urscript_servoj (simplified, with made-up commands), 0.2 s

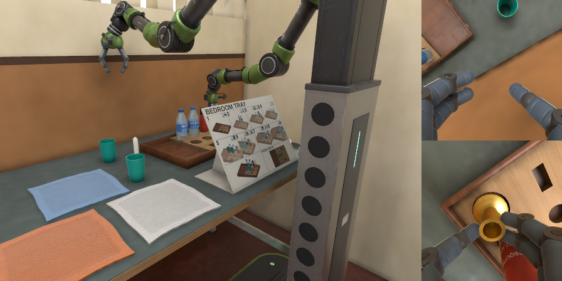R joints -3 23 61 -21 -51 -146, 658 -220 89, -4 1 -100, -92 39 4, 22, tips 0 -21 145, 12 19 146, -12 17 147. L joints 0 47 67 -31 -88 -132, 756 277 373, 0 0 -100, 59 81 0, 42, tips 0 30 146, 12 -29 146, -12 -29 147. Torso joints 777. Base. Camera -427 836 448, 69 -66 -31, -69 -72 0
right: servoj([-0.0513, 0.4082, 1.0606, -0.3594, -0.8985, -2.5450])
right: rq_move(210)
right: set_thumb([0.000, -0.021, 0.145])
right: set_index([0.012, 0.019, 0.146])
right: set_middle([-0.012, 0.017, 0.147])
left: servoj([-0.0010, 0.8283, 1.1626, -0.5457, -1.5349, -2.3044])
left: rq_move(171)
left: set_thumb([0.000, 0.030, 0.146])
left: set_index([0.012, -0.029, 0.146])
left: set_middle([-0.012, -0.029, 0.147])
set_torso([0.777])
set_base([0.000, 0.000, 0.0000])

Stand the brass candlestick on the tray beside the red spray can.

right: servoj([-0.0512, 0.4089, 1.0592, -0.3594, -0.8984, -2.5450])
right: rq_move(197)
right: set_thumb([0.000, -0.025, 0.145])
right: set_index([0.012, 0.024, 0.146])
right: set_middle([-0.012, 0.022, 0.147])
left: set_thumb([0.000, 0.029, 0.146])
left: set_index([0.012, -0.028, 0.147])
left: set_middle([-0.012, -0.028, 0.147])
